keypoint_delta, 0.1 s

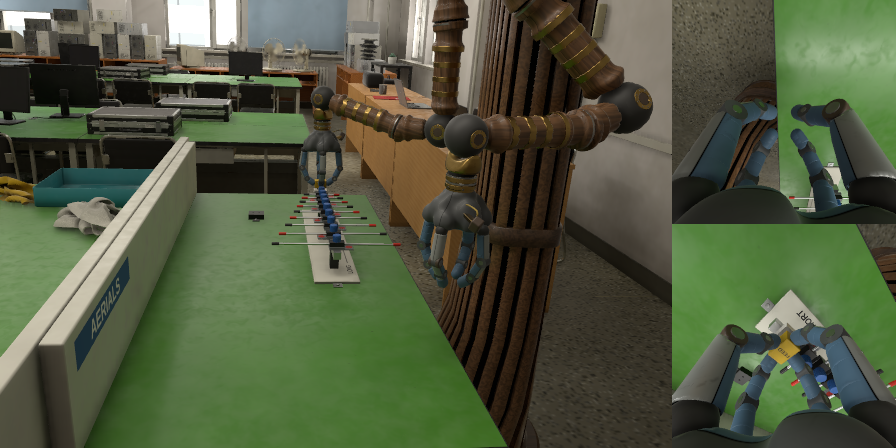R -32 499 1976, 0 100 0, 10 0 -99, 20, tips 0 -20 175, 26 0 177, 0 20 175, -26 0 177. L 250 460 1092, 0 100 0, -63 0 -78, 36, tips 0 28 179, 28 0 179, 0 -28 179, -28 0 179. Base. Camera 624, 1 31 95, 100 -4 0

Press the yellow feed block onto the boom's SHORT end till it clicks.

R500503500501500485498500515t500531477i448501454m500454459r552501454 L500500500503500503497500496t500499499i500500500m500500500r501500500 B500500500
